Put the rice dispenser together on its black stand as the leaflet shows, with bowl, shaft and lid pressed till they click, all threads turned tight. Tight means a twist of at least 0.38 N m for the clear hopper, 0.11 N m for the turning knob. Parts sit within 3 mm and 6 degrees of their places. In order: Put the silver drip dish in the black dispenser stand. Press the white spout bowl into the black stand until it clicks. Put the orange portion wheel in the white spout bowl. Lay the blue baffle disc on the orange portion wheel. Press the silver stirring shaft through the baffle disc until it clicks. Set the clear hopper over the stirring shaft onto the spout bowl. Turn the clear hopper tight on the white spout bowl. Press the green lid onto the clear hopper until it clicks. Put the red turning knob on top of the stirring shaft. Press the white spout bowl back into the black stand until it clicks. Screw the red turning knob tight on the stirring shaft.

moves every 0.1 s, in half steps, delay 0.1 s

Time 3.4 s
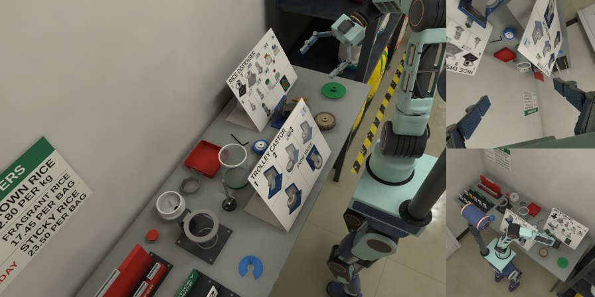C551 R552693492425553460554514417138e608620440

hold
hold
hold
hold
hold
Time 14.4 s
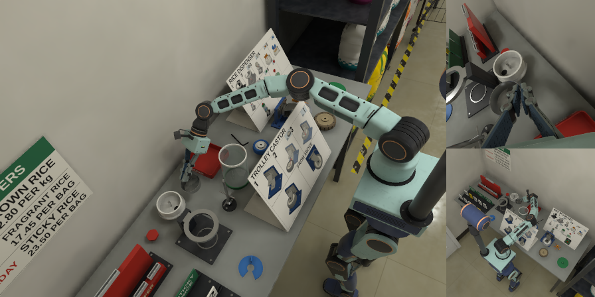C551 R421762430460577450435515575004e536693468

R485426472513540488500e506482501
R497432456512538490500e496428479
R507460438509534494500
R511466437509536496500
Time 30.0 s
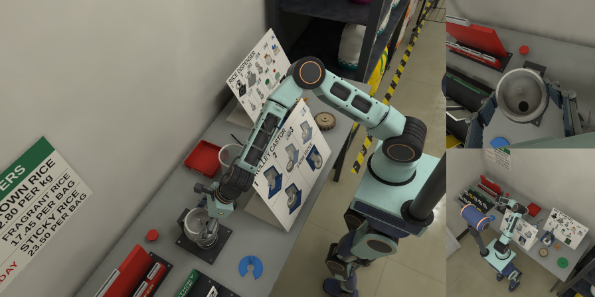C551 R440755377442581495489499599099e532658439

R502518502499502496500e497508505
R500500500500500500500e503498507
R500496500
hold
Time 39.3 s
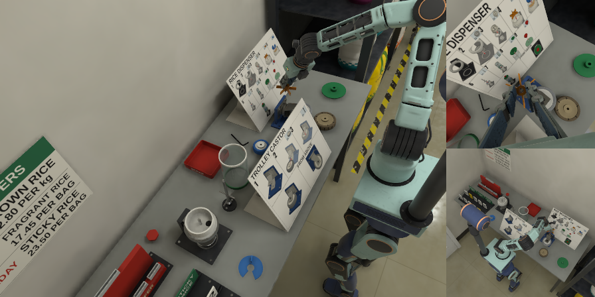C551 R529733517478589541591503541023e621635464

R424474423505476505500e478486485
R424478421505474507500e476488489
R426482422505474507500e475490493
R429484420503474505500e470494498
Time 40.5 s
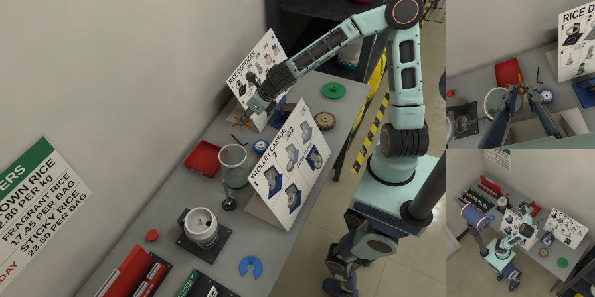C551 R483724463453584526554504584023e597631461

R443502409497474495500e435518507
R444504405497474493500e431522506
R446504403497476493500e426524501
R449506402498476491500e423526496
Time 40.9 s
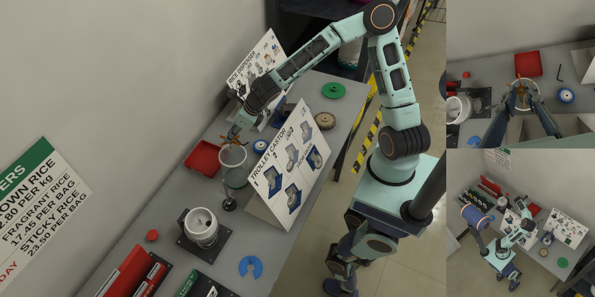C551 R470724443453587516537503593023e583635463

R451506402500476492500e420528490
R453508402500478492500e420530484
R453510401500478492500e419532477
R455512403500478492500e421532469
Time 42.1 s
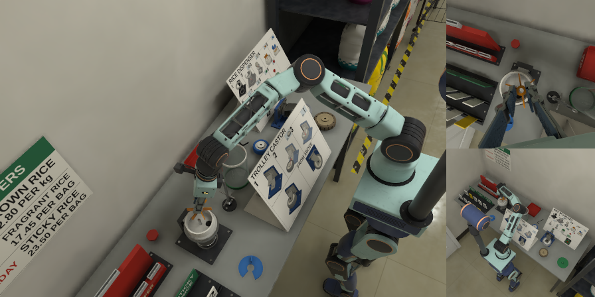C551 R442735381467594499495500600023e532658440

R493516484498498502500
hold
hold
hold
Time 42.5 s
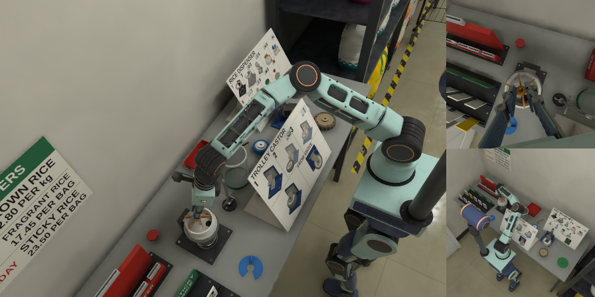C551 R440738378466594498494501600023e529661437

hold
hold
R500506500499502496500
R500512500498502491500
R500522500497500493500
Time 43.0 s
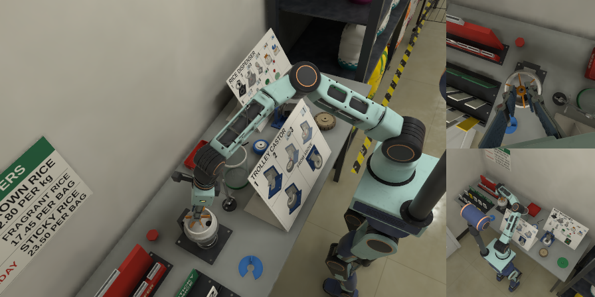C551 R440739378468595497495501600023e529661437

R500528500
R502528500
R500526500
R500524500
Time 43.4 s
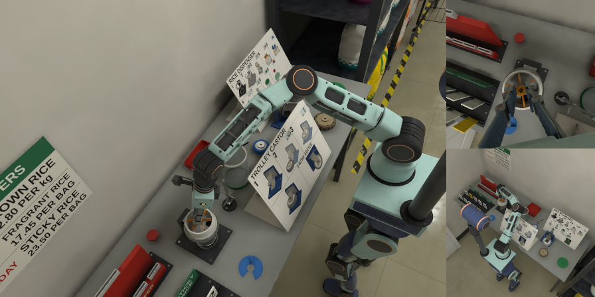C551 R440744378470595496495502600023e528664437

R500520500
R500518502
R500518502e495514505
R500512502
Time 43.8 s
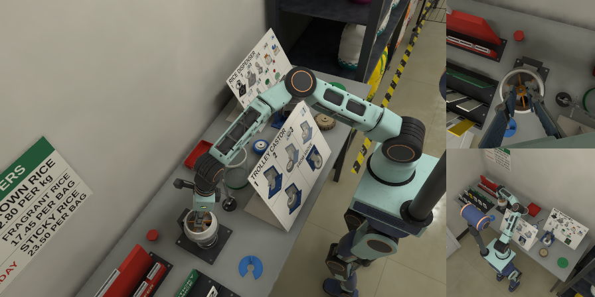C551 R440749378470595496495502600023e527665437

hold
hold
R500502502500500498510
hold
R500502500500500500500
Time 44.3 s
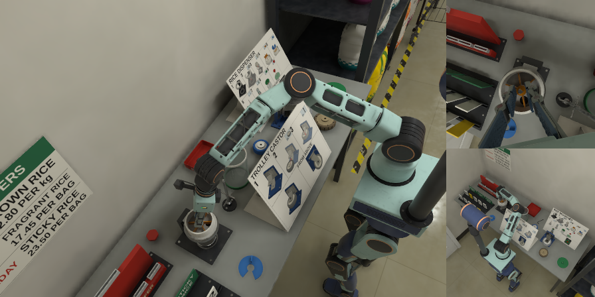C551 R440749378470595496495502600023e526667437

R500500498
hold
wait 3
R500498498
hold
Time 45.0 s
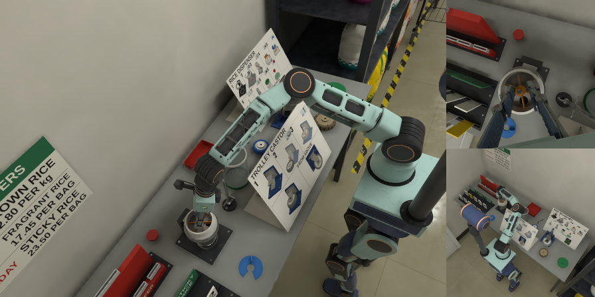C551 R440750378470595496495502600033e526667437

hold
hold
R506480501500500500493
R514458501
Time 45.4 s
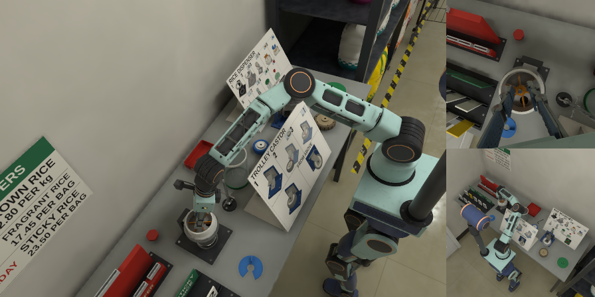C551 R440749378470595496495502600033e526667437

R522444501500496500500
R527444495502490498500
R541460480505478495500e512482502
R554482466508470491500e506490499
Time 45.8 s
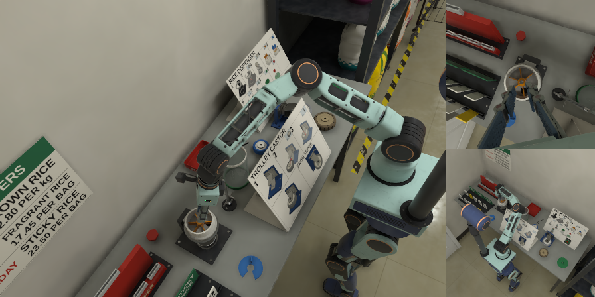C551 R446738377471596496489501599026e530660438

R557504463510466492500e501496494
R553514462509464494500e498500491
R548522465509464494500e493506493
R543526468507464493500e489512494
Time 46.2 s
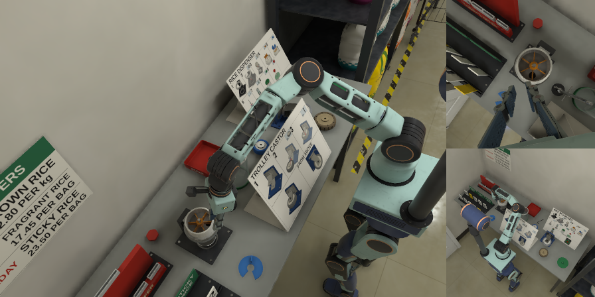C551 R458739369477597496464495593026e531659437

R541530472506464491500
R538534473506464491500
R535538477507464493500
R533540480507464493500
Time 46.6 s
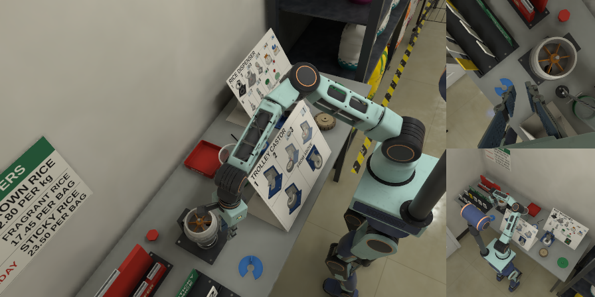C551 R466745363484599496440494580026e529662436

R533544480506464493500
R530546482504464493500e482532496
R528548483504464493500e481536494
R526550485506464493500e482534490
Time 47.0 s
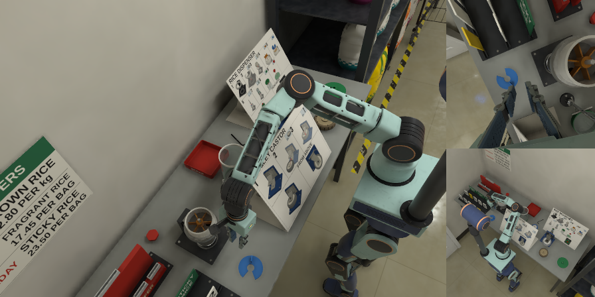C551 R473755359491600497420494560026e525667434

R528554483506464493500e482534488
R528558485504464493500e482538488
R523560488504466493500e482540488
R518560489503470495500
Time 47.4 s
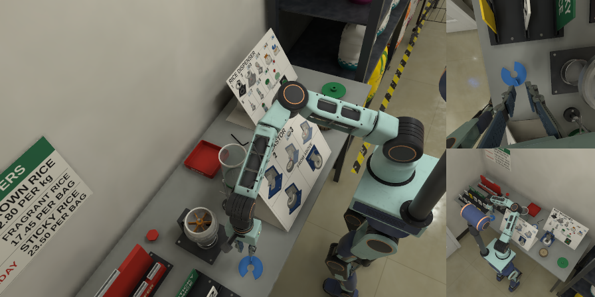C551 R479767355497600499407497536026e521675432

R512552492501478496500
R507540495500486498500
R502522498
R500508500500498500500
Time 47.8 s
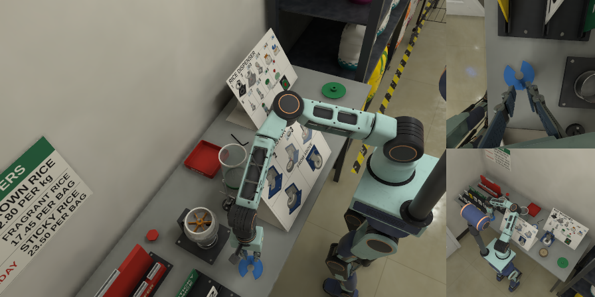C551 R481778354500600500402500522026e518681429

hold
hold
R499516506
R498534510
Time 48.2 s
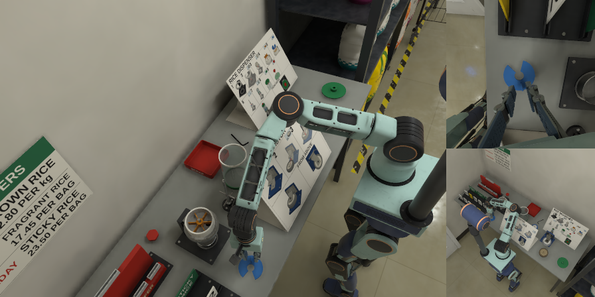C551 R481778354500600500402500521026e518682429

R498542510e496528509
R499536504498498500500e495524503
R500520500e496516499
R500506498500500500500e498504498
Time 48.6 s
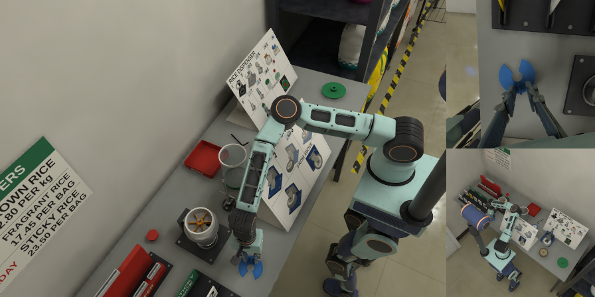C551 R481786356500600500402500520026e517686430

hold
R500500500500500500474
hold
hold
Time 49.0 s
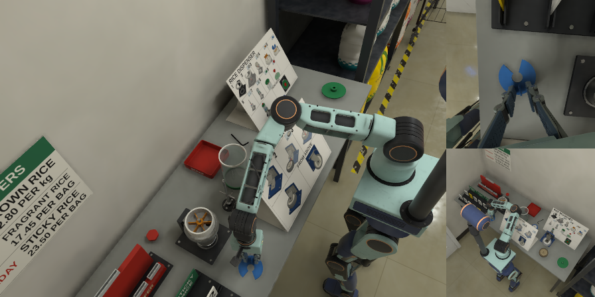C551 R481787355500600500402500520023e517687430

hold
hold
hold
hold
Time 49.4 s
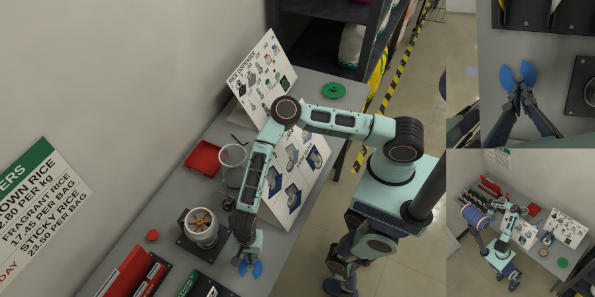C551 R481787355500600500402500520003e517687430

hold
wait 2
R499480504500504502500
R498458508499510504500
R496438520496516507500
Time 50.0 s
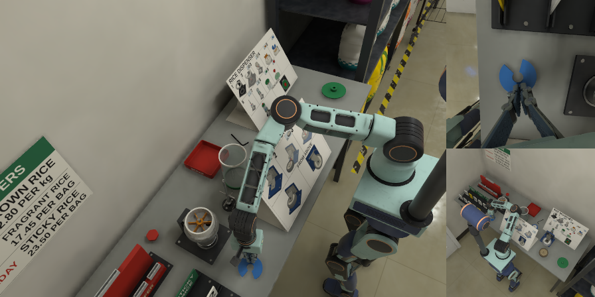C551 R481785356500600500402500522003e518686430

R492430531494522511500e528452544
R488428540493528513500e534452554
R487432542493530513500
R488436540493530513500
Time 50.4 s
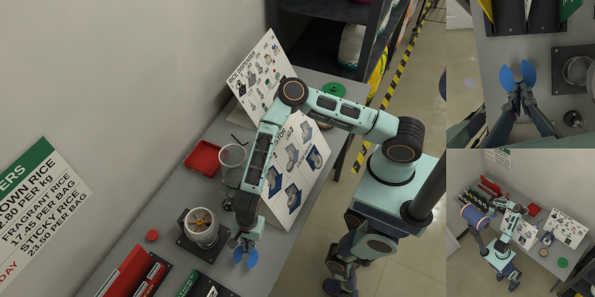C551 R479771362491600496407493537003e524675439

R488440540491530514500
R488442540491530514500e545456540
R488442538491530513500e544460536
R486442538491530513500e545458530
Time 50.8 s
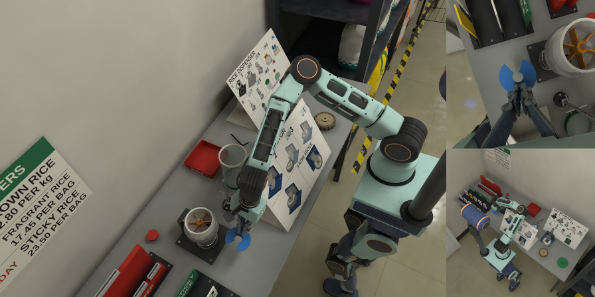C551 R476757371479597493420486558003e533664449

R486442540491530514500e549458528
R488442540491530514500e552460527
R487440542491530514500e552462525
R485438544489530514500
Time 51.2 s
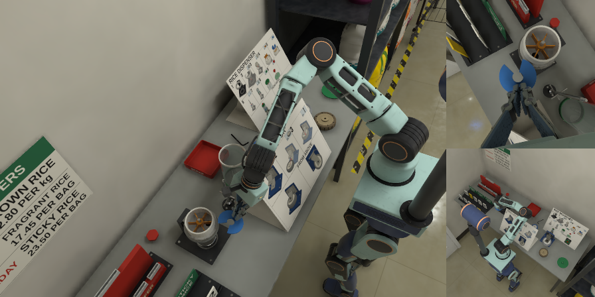C551 R474744379467594493437483576003e544655455

R484434548489528514500
R482434547489526514500
R485438544491524513500e547476518
R489450534494516509500
